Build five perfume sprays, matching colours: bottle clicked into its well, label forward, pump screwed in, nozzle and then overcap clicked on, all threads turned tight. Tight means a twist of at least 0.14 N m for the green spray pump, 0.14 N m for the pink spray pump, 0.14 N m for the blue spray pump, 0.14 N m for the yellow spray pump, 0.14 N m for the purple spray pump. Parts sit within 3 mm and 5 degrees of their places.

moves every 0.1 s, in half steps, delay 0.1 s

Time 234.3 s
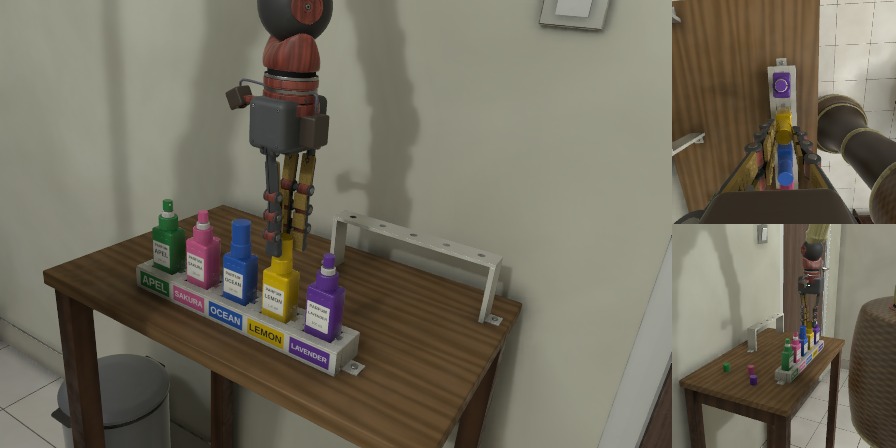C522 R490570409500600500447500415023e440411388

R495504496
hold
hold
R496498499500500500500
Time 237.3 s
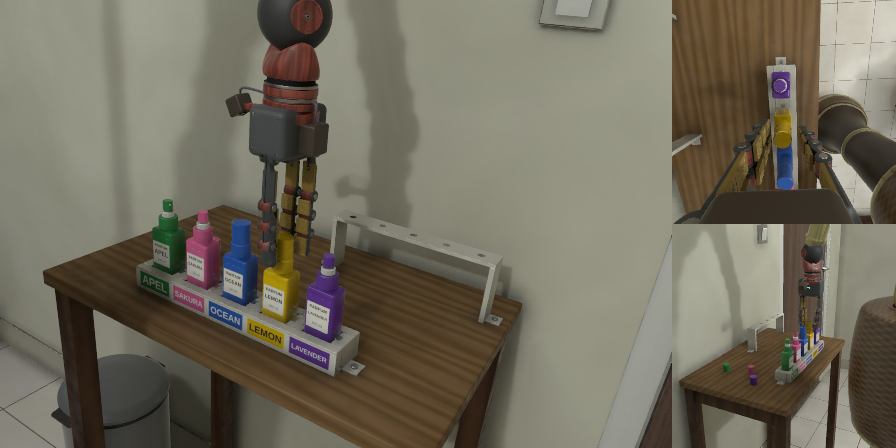C522 R490573409500600500447500415042e442413389

R498542499
R499528497500500500477
R499510497
R496502499
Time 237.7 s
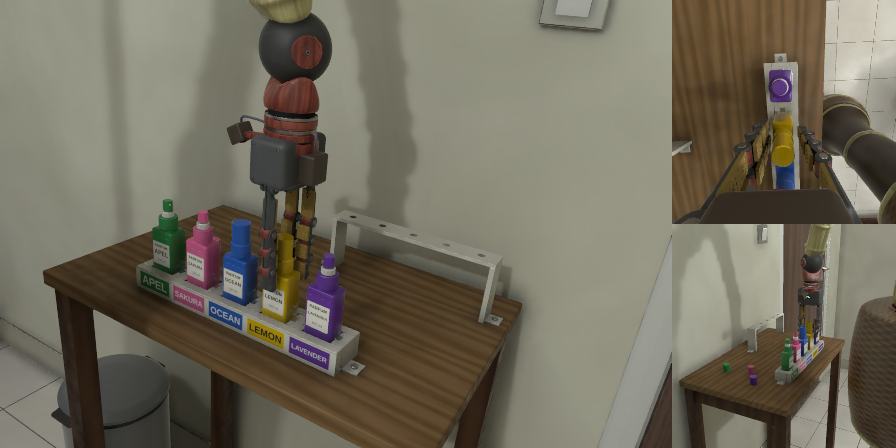C522 R491582408500600500447500415042e446419390

hold
hold
hold
hold
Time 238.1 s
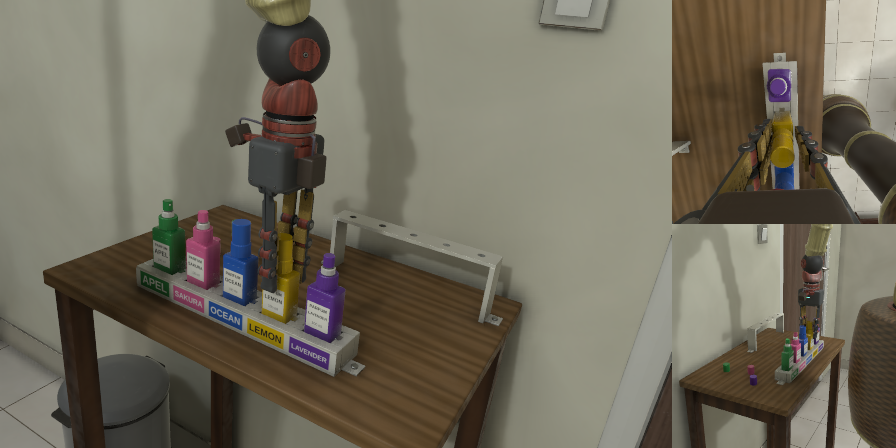C522 R490582408500600500447500415030e446420390

hold
hold
hold
hold
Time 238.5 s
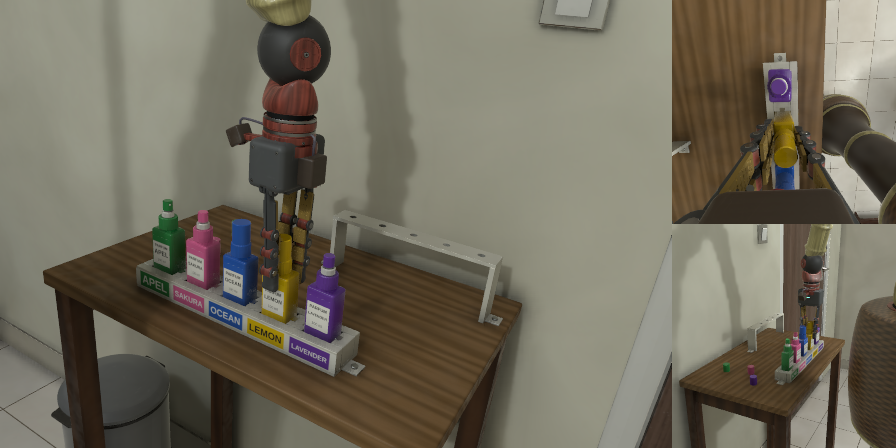C522 R490582408500600500447500415029e446420390

R500498500
hold
hold
R497498501
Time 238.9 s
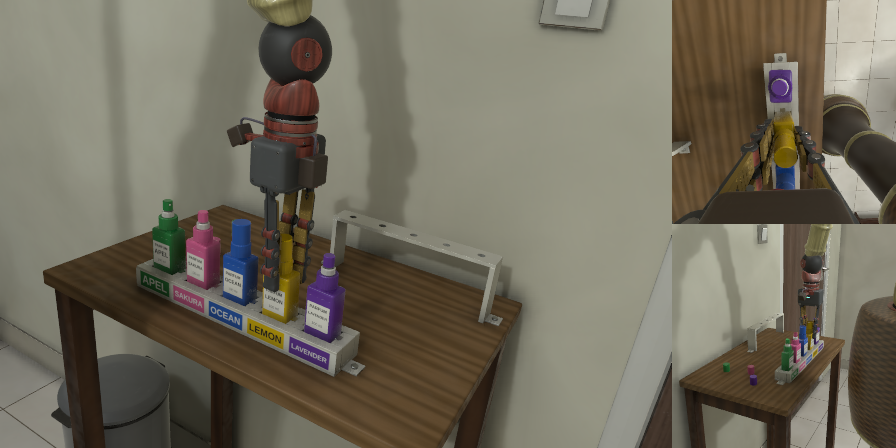C522 R491582409500600500447500415029e446420391

hold
R496500499
R494510498
R491522496
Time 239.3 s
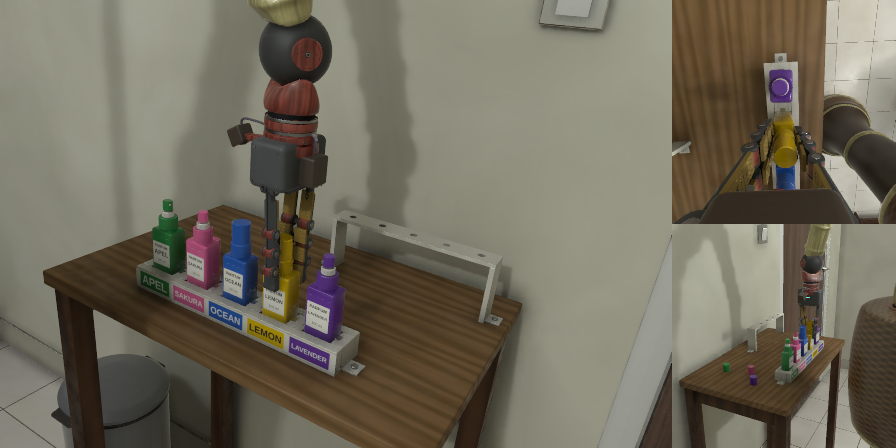C522 R491582409500600500447500415029e446420391

R487530495
hold
R493518495
R497504497
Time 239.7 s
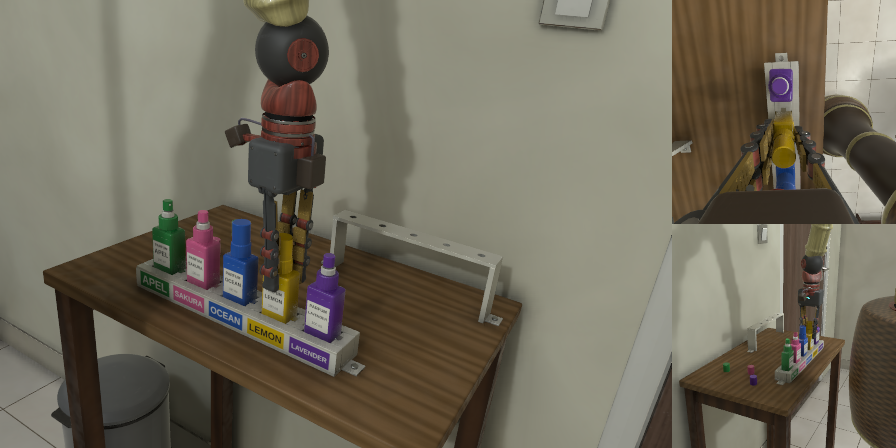C522 R490582409501600501448501415029e447421391

R499496497
R499492497500500500500
R499490497
hold
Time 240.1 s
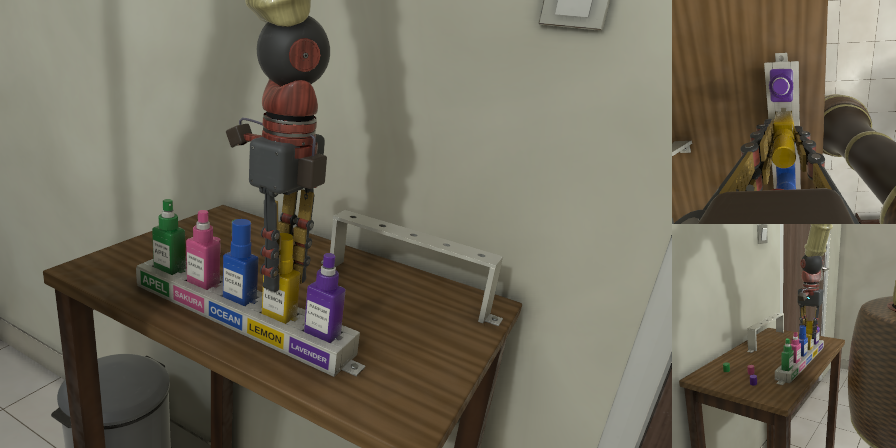C522 R491582409500600500448501415029e446420391

hold
R499494497
R499496497500500500513
hold
hold
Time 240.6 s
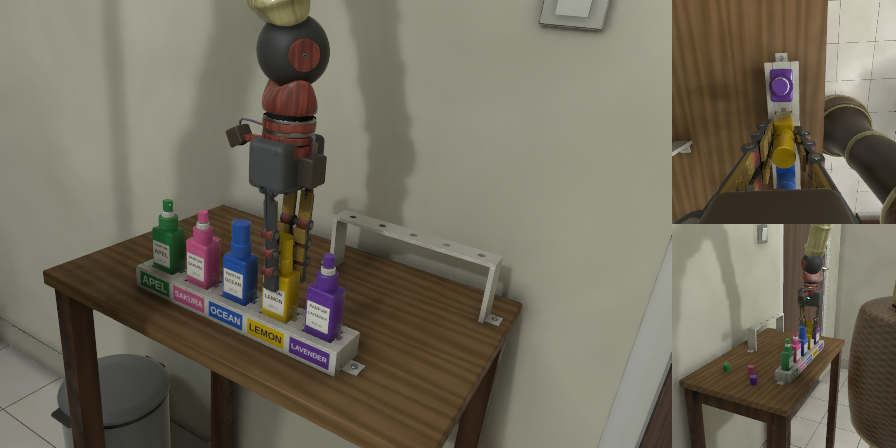C522 R491582409500600501448501415029e446420390

hold
hold
R498498499
hold
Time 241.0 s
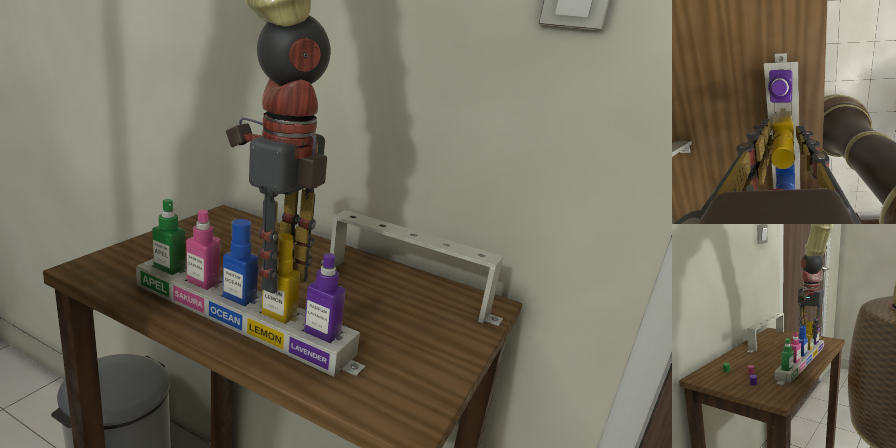C522 R491582408500600500447501415041e446420390

hold
R498492499
R498474499
R498450499500500500497
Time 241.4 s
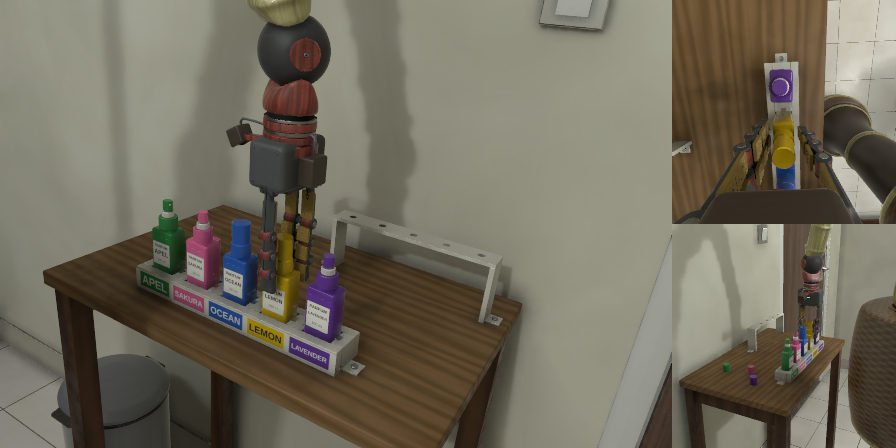C522 R491582409500600500448500415042e446420390

R498412499
R494386504
R485382522
R472404545
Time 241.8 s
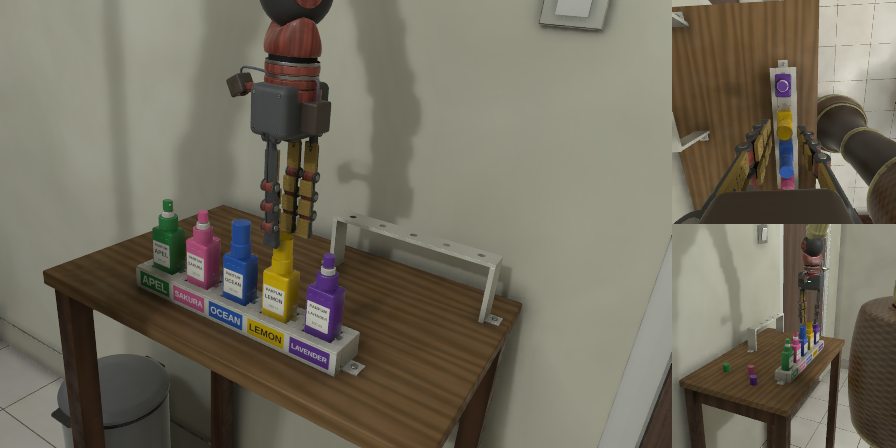C522 R490563409501600501447501415039e438408387

R454462572
R444518594
R436556602
R440564603
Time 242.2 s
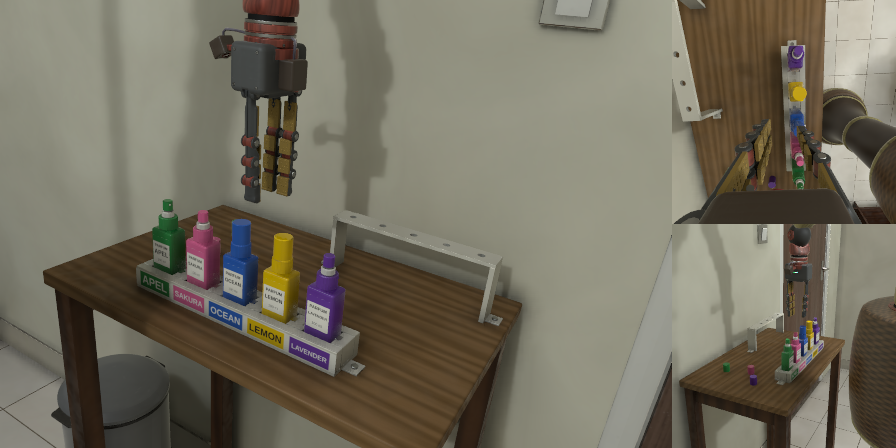C522 R481558425501600500448500415039e430403393

R437566600
R436568597
R437566595
R438568596
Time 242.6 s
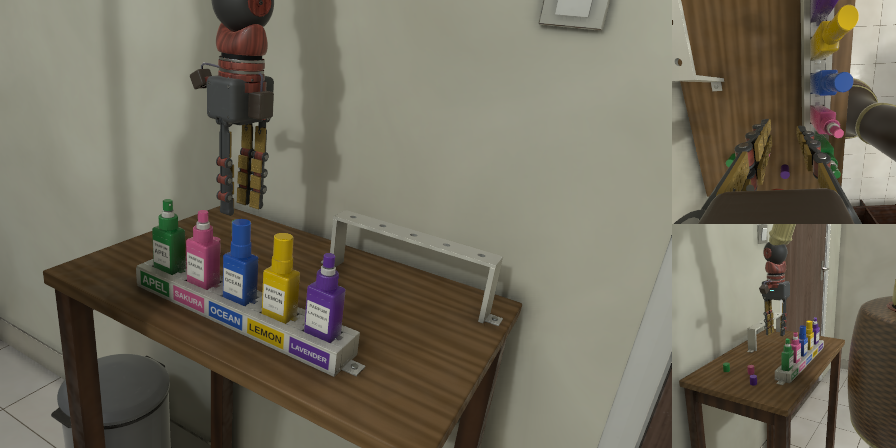C522 R469572446500600499447500415039e429412409

R442572593
R447574586
R461564560
R477548532
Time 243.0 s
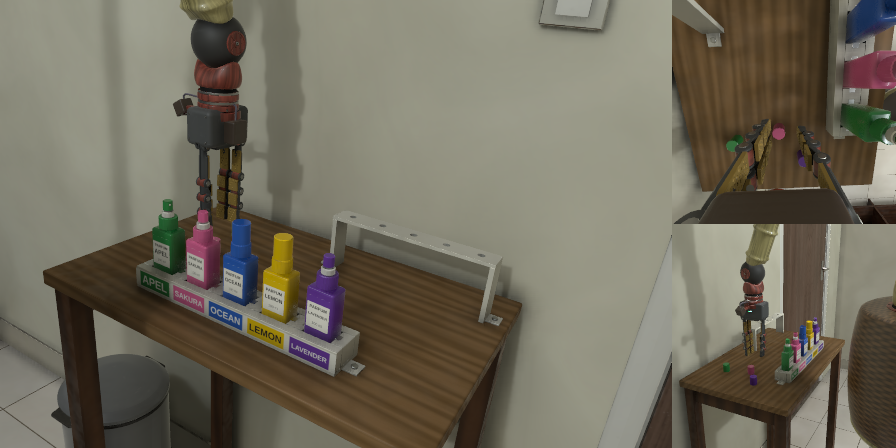C522 R458587466500600499448499415039e426425425

R490526509
hold
hold
hold
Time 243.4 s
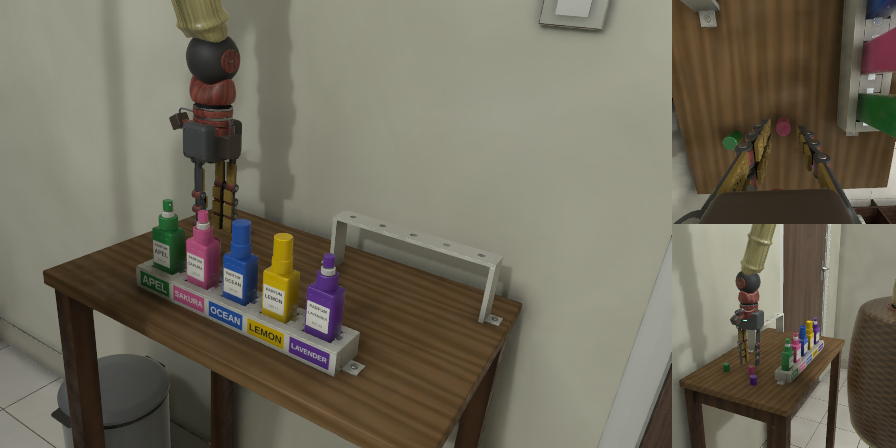C522 R456592468500600500448500415039e426431429

hold
hold
R501498498
R501498496
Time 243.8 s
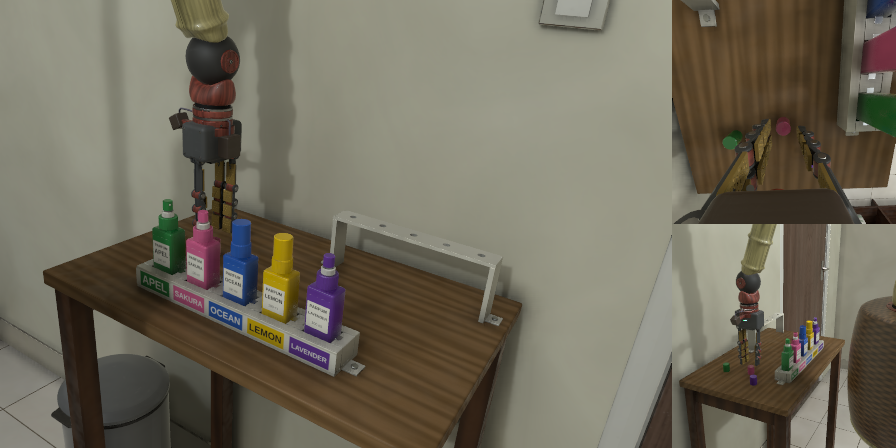C522 R456593468500600500448500415039e426431429

hold
hold
hold
R500510500
R500526500
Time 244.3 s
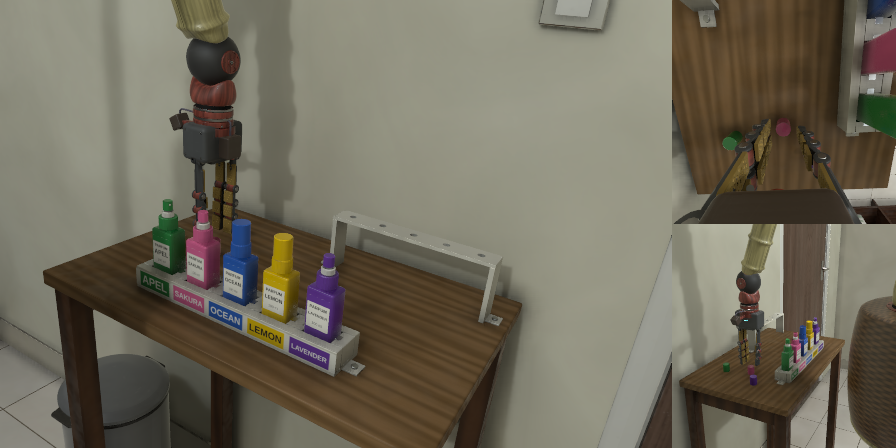C522 R456593468500600500447500415039e426431429

R500534500
R500530500500500500474
R499518497
R498506495
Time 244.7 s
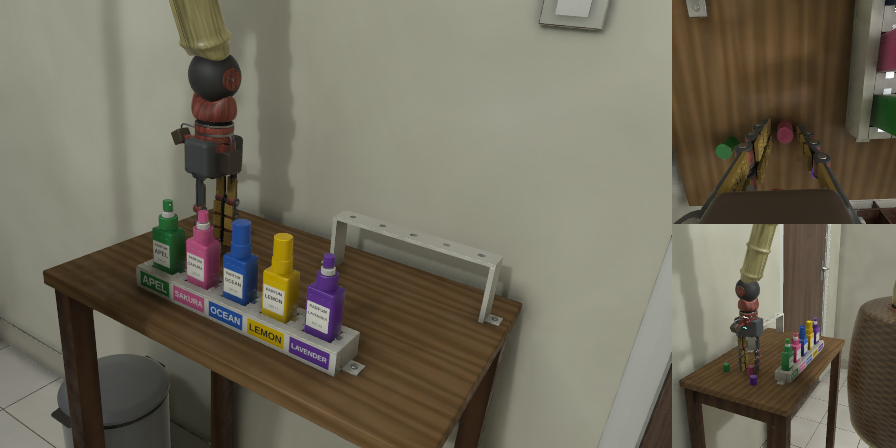C522 R456600469500600500448500415039e427436432

hold
hold
R501498498
hold
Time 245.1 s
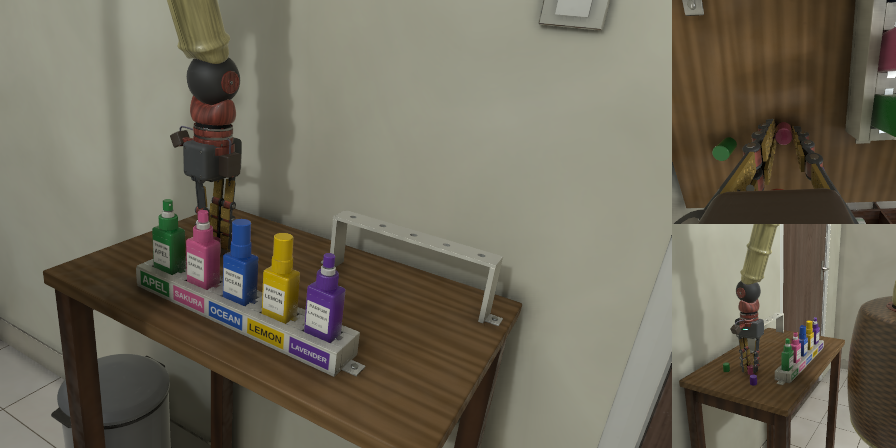C522 R456600469500600500448500415024e427437432

hold
hold
R500480496
R500456489500496500500
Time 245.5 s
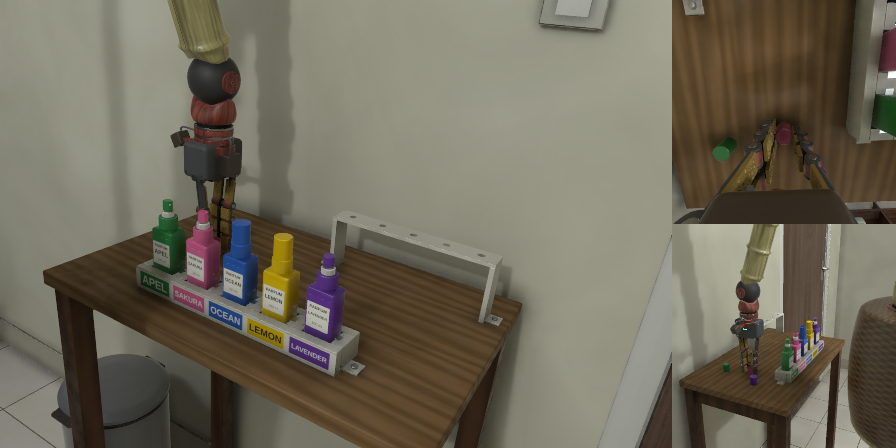C522 R456600469500600500448500415023e427437432

R504424467500490500500
R506406442500484500500
R509400422500480500500
R510404409499476502500
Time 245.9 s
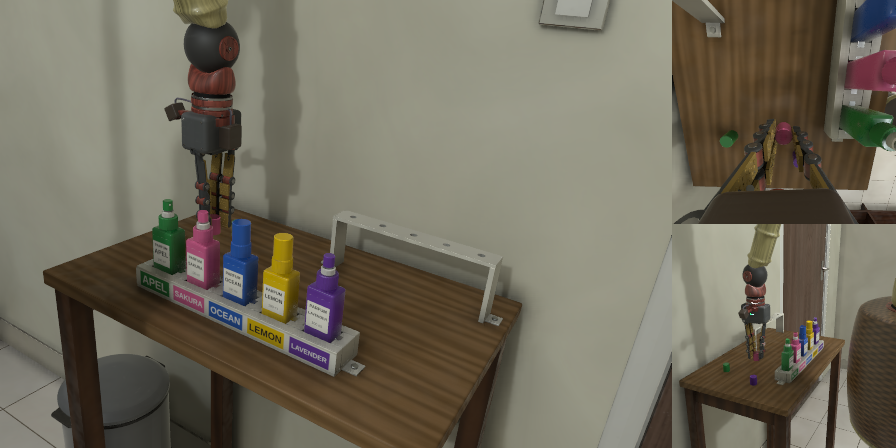C522 R457585461501600501455501411023e425425425

R512410404499472502500
R513416402497472501500
R511420401497472501500
R512426406498472499500
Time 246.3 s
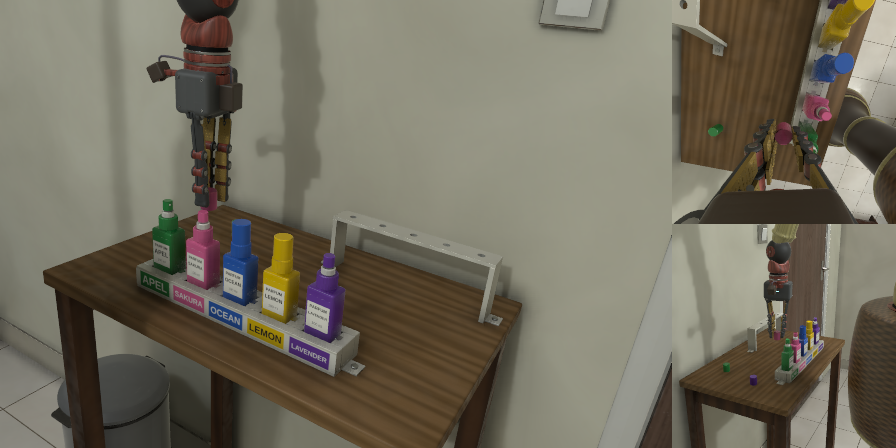C522 R459567441500600501473501404023e422408408

R510442425498478499500
R505460448497486501500
R501480475497492501500
R501492492
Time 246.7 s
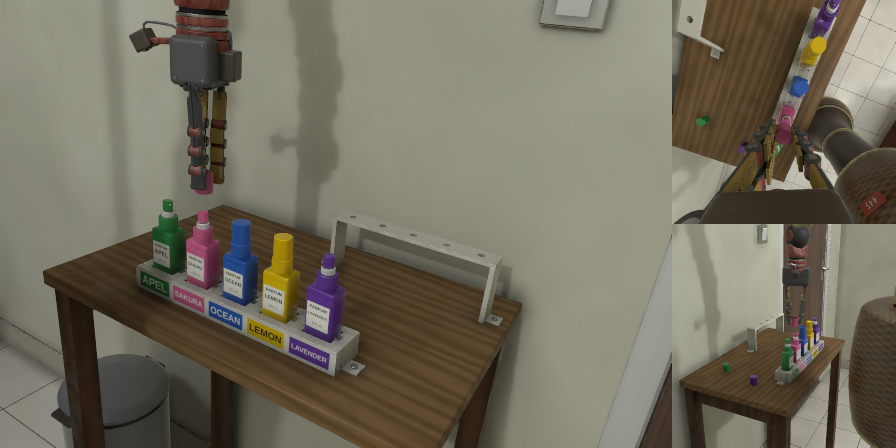C522 R461556428500600501486501401023e418398395

hold
hold
hold
hold
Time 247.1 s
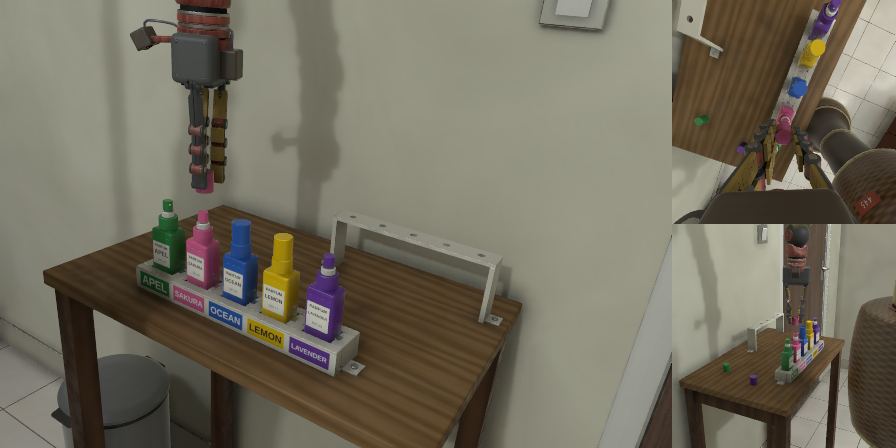C522 R461556428500600501487501401023e418398395

hold
R500496496
hold
hold
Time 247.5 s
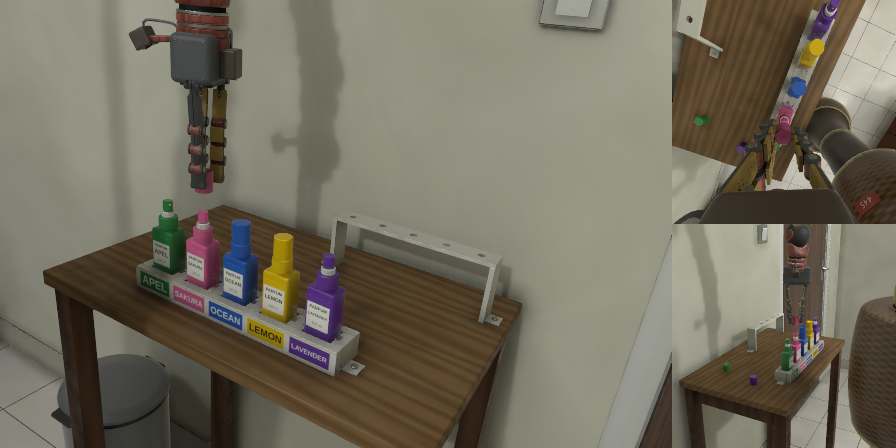C522 R461556427500600501487501401023e418397395

hold
R497510497
R498526495
R498540495
R499542497500502500500
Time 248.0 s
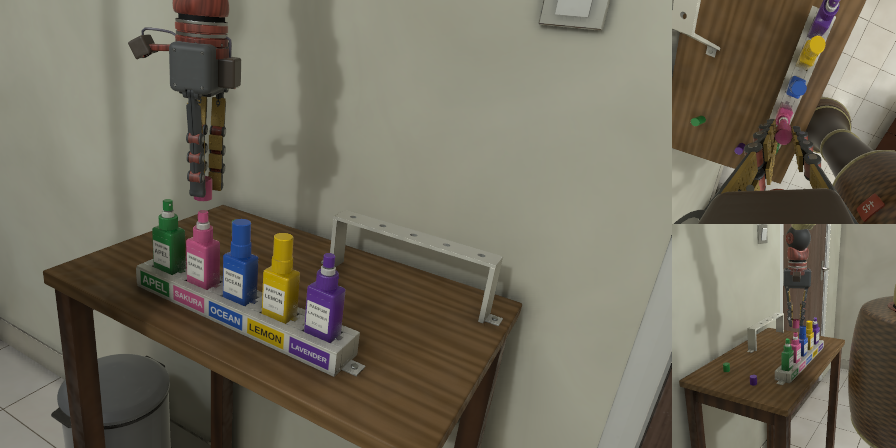C522 R461560427500600501487500401023e419399396

R499536497500510500500
R499526497501520498500
R499518497501534498500
R499512497500544500500
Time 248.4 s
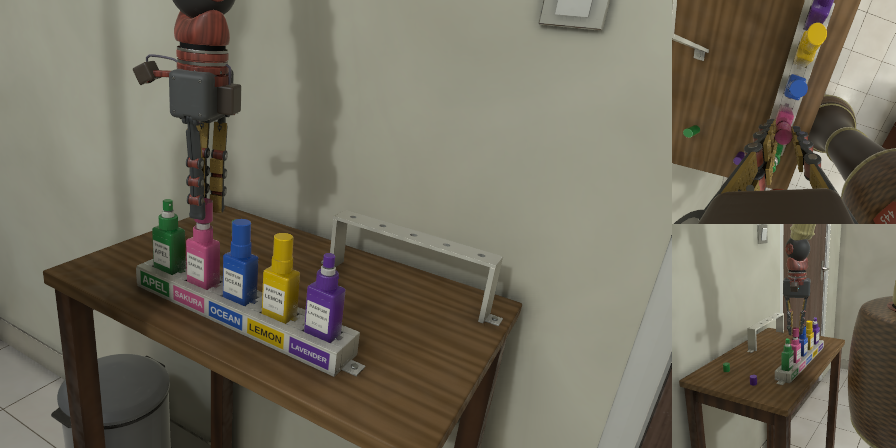C522 R461568427500600500477500403023e424404399

R499508497500546500500
R499508497500540500500
R497510497500524500500
R496514494
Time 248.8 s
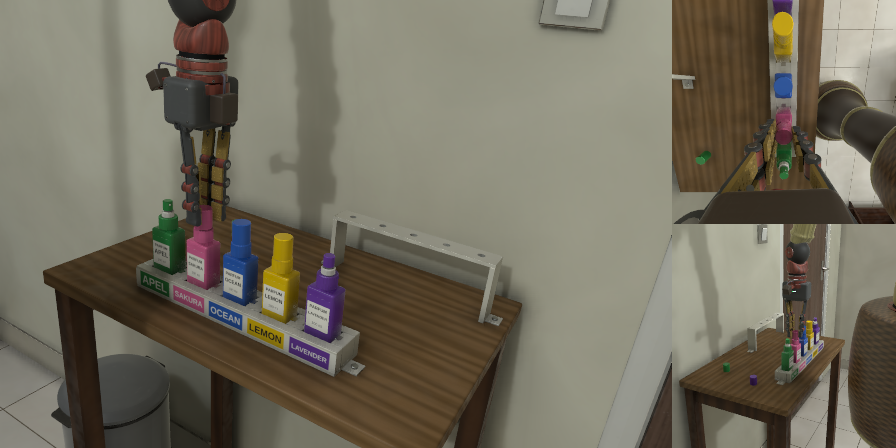C522 R461570427500600500449500414023e425406400

R494518493
R494520493
R496512494
R498506495
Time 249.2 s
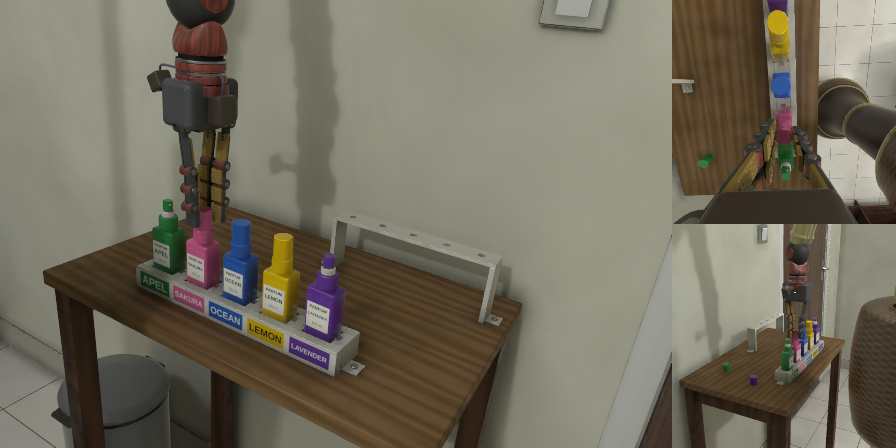C522 R461570427500600500447501415023e425407400

R498504495
hold
hold
R500500496
R499496497
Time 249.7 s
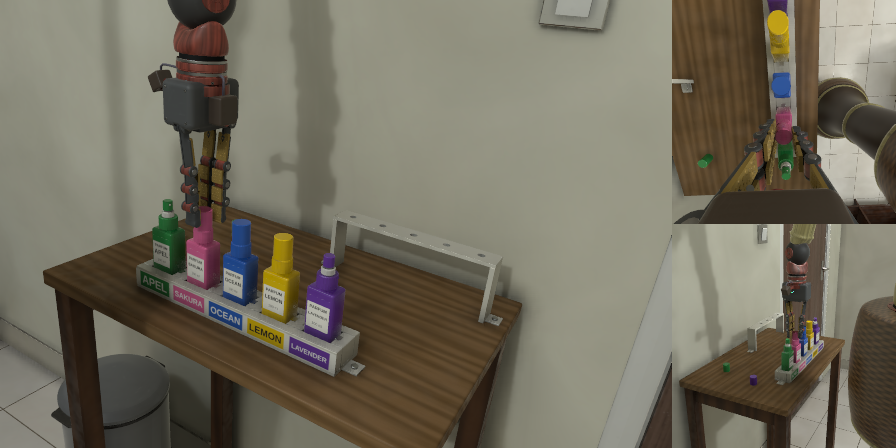C522 R461570427500600500447500415023e425407400

R501494498
R501492498
hold
hold
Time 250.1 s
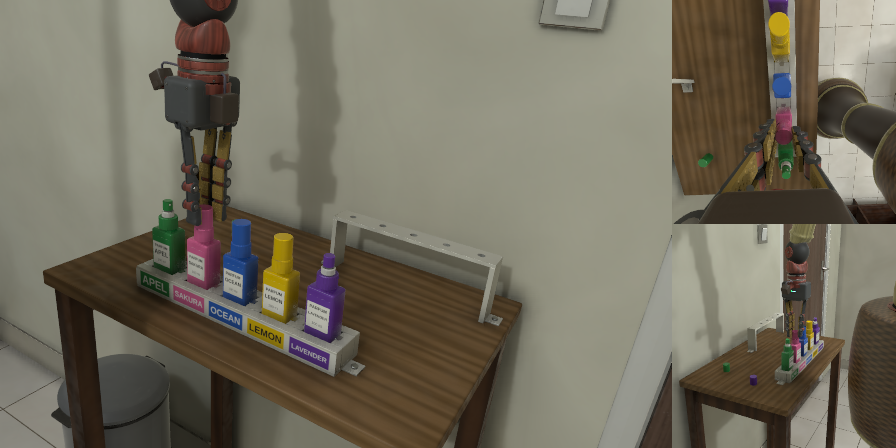C522 R461570427500600500448500415023e425406400

hold
hold
hold
R500496500
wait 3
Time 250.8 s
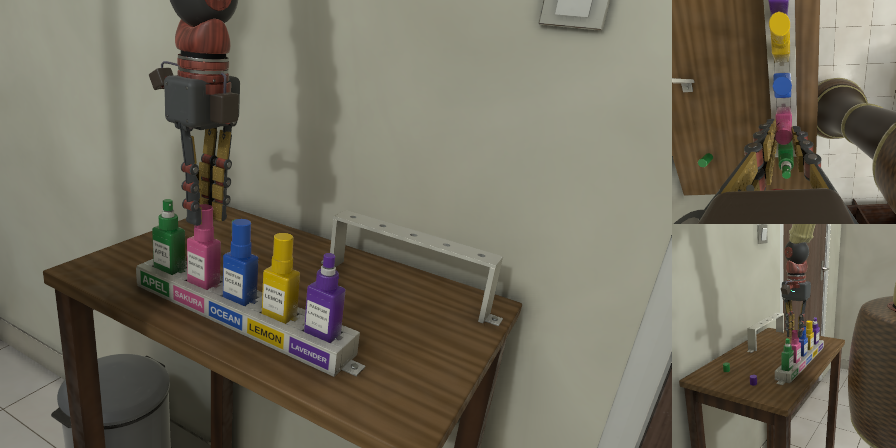C522 R461569427500600500448500415023e425406400

R497510497
R494520493
R492524493
R492526493
R495516496
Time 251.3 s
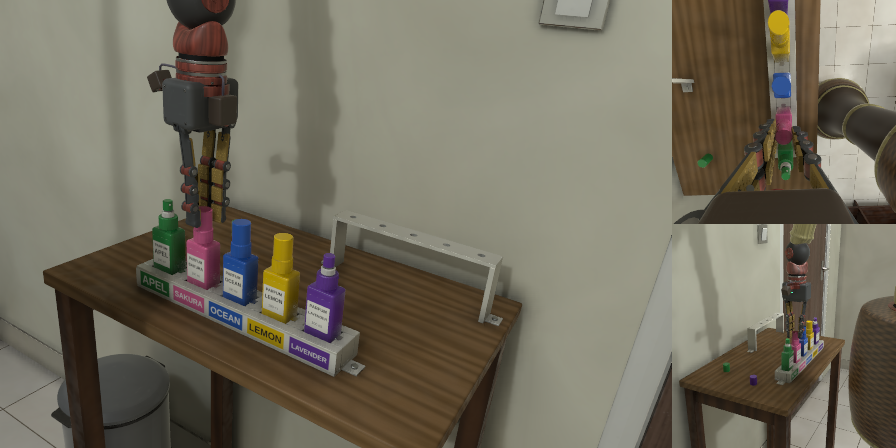C522 R461570427501600500448501415023e425407401

R499504497499500502519
R499500497
R499500497
hold
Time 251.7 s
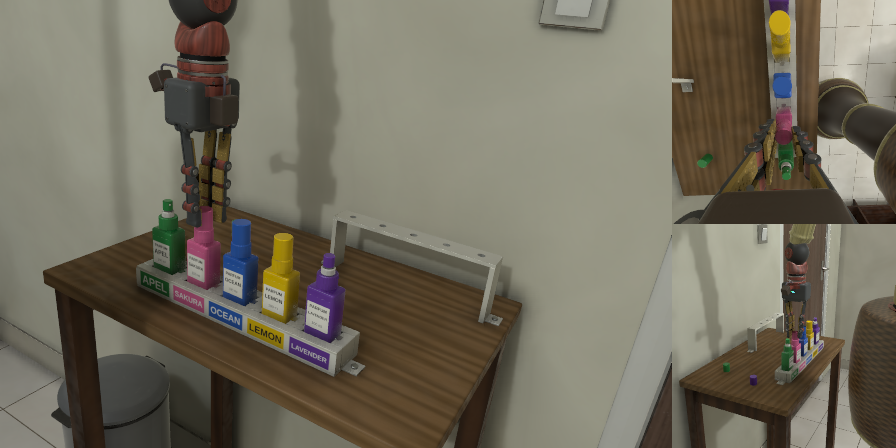C522 R461570427500600500448500415023e425407401

hold
hold
hold
hold
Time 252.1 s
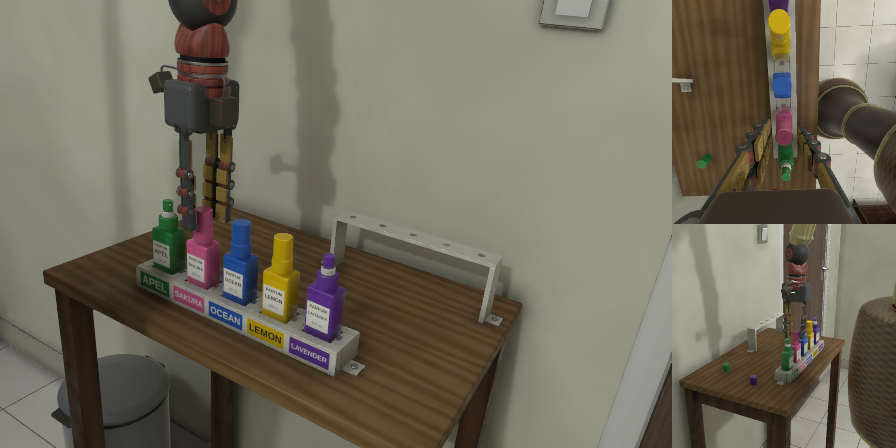C522 R461571427500600500448500415042e425407401

R499498497
R499506497
R499518497
R501536498
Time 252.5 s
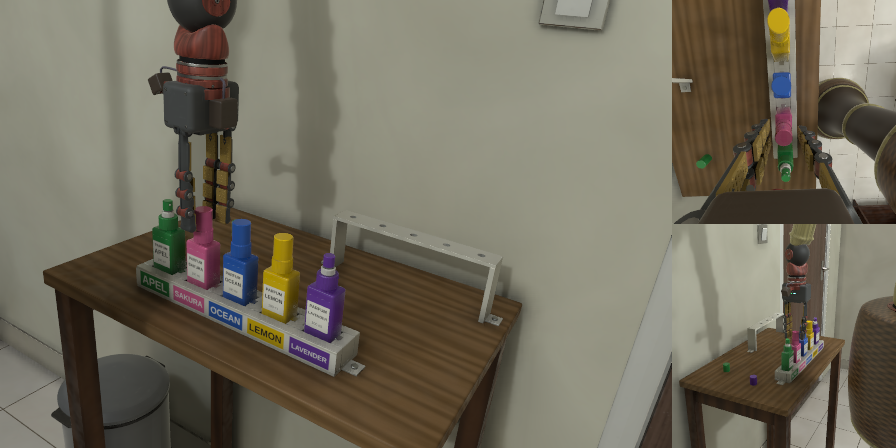C522 R461572427500600500448500415042e426407401

R501546498
R500542496
R499528497501500498477
R501512498
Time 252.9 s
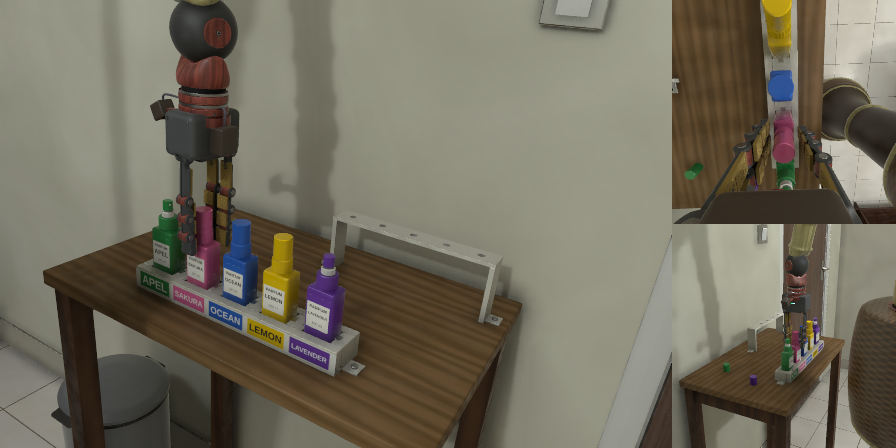C522 R461581427500600500448500415042e430414404

hold
R499498497
hold
hold
